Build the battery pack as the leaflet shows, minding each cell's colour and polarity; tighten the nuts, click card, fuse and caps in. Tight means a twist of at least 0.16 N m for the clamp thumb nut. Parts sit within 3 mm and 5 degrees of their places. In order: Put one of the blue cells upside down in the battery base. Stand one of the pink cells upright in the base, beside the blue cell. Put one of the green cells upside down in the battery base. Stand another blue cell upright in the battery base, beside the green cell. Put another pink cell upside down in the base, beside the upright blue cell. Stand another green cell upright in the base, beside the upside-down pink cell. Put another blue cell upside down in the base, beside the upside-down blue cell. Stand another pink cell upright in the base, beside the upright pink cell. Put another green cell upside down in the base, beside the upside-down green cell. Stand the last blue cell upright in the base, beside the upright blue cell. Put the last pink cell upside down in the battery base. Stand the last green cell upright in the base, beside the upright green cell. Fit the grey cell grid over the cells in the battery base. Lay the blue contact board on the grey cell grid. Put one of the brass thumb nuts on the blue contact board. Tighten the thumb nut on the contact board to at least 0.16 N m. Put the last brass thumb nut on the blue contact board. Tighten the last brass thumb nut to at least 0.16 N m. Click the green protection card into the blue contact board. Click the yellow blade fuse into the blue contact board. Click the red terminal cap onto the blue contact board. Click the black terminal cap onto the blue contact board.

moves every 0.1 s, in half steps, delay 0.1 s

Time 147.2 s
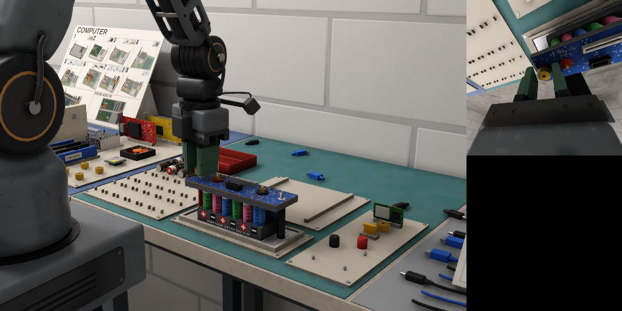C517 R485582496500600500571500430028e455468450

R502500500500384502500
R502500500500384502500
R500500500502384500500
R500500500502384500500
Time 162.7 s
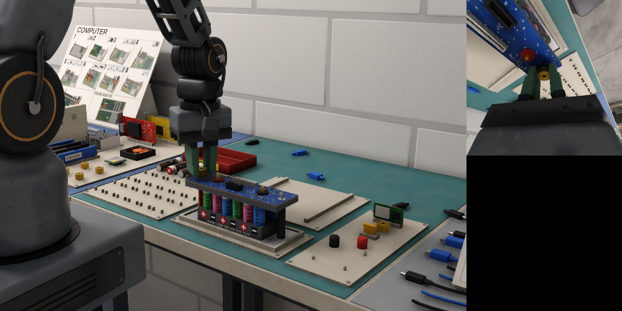C517 R485582496500600500404500471019e455468450

R500500500498608500500
R500500500498568500500
R500500500500524500500
R500500500500504500500
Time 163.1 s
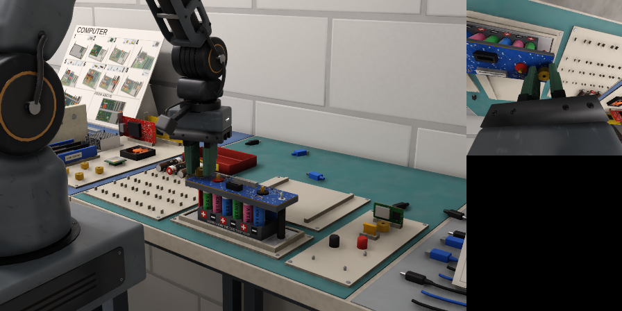C517 R485582496500600500406500533019e455469450

hold
R500500500500500500510
R500500500500496500509
R500500500500486500500
R500500500500450500500
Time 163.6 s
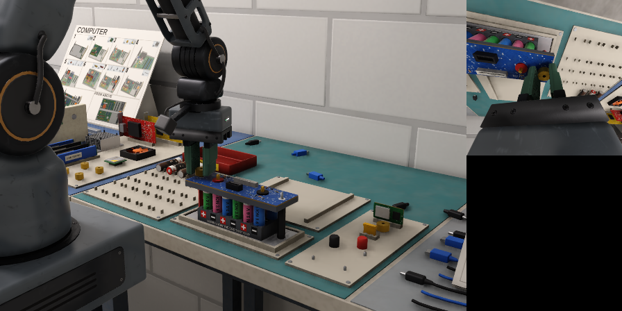C517 R485582496500600500405500531019e455468450

R500500500500412500500
R500500500500396500500
R500500500500392500500
R500500500502392502500
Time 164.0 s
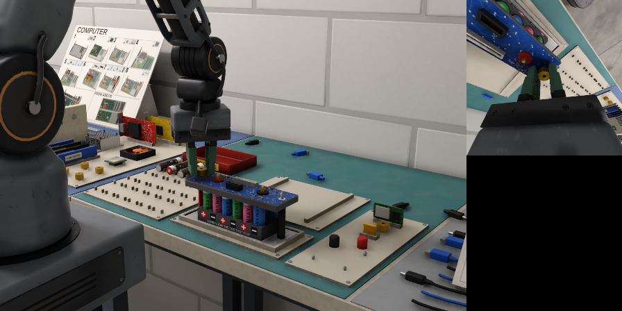C517 R485582496500600500405500467020e455468450

R500500500502392502500
R500500500500392500500
R500500500500390500500
R500500500500392500500
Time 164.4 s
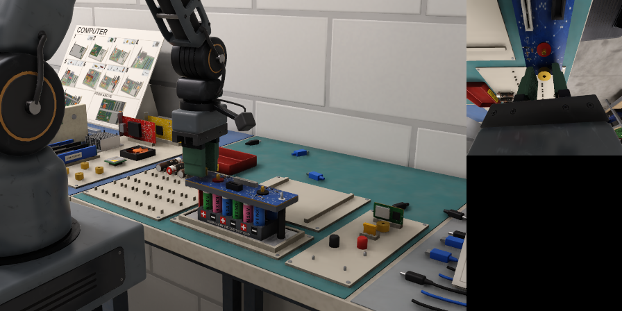C517 R485582496500600500460500408028e455468450

R500500500500392500500
R500500500500392502500
R500500498500392502500
R500500498502392502500
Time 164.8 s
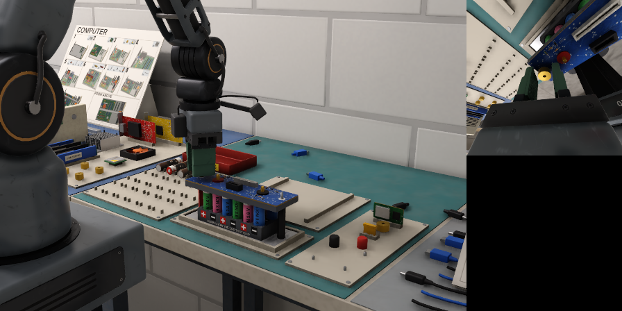C517 R485583496500600500540500408028e455469450

R500500500502392500500
R500500500500392500500
R500500500500390500500
R500500500500390502500
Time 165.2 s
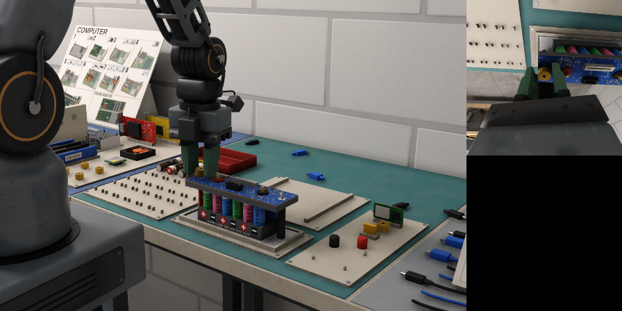C517 R485583496500600500594500467028e455468450

R500500500500392502500
R502500500502392500500
R502498500502392500500
R500498500500392500500
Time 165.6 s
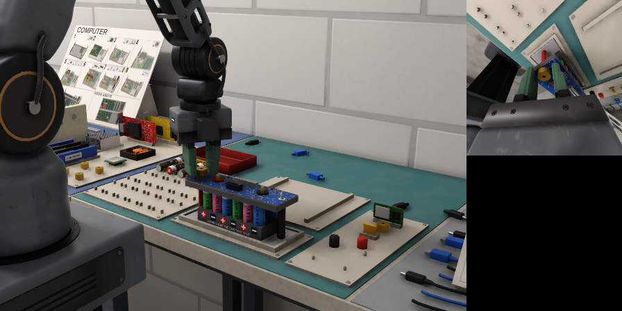C517 R486583496500600500588500547028e455469450

R500500500500392500472
R500500500500392500500
R500500500500408500500
R500500500500486500500
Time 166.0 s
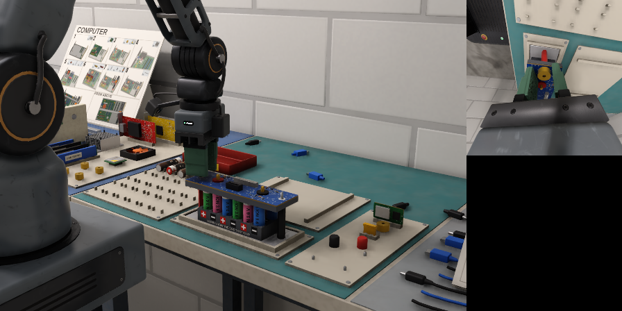C517 R486582496500600500527500596025e455468450

R500500500500570500500
R500500500500608500500
R500500500500614500500
R500500500500616500500
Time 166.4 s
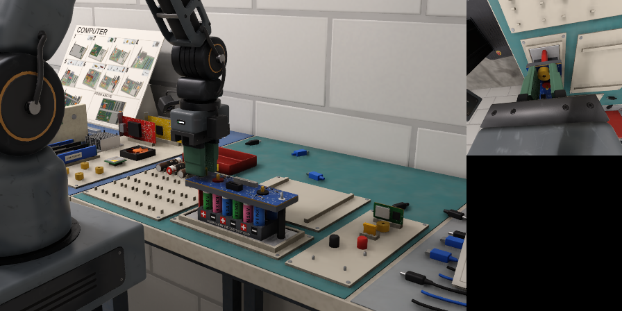C517 R486582496500600500569500572020e455468450

R500500500500616500500
R500500500498616498500
R500500500498616498500
R500500500500614500500
